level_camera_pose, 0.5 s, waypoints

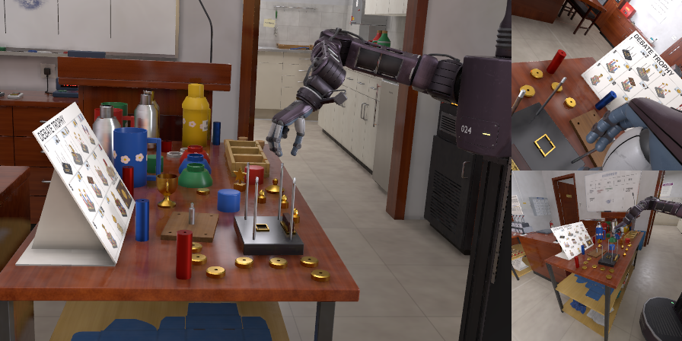R 84 284 1383, -2 100 -2, -92 -3 -38, 25, tips 13 21 105, 20 59 106, 5 58 105, -8 34 55, -18 33 50. Base. Camera 1245, 1 23 97, 100 -5 0
R521571596498600498408497462025t500500500i500500500m500500500r500500500l500500500 B500500500

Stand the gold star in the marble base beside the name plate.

R508584642499600499425499434025i500499499
